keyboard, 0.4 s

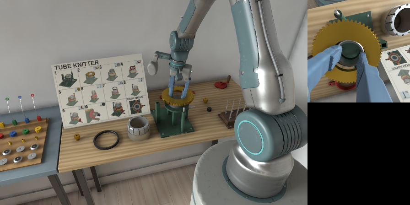R 71 572 830, -10 99 2, -96 -10 26, 39. Base. Camera 727, -2 60 80, 100 3 0

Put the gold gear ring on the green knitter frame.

> a2 f14 w2 j1 z10
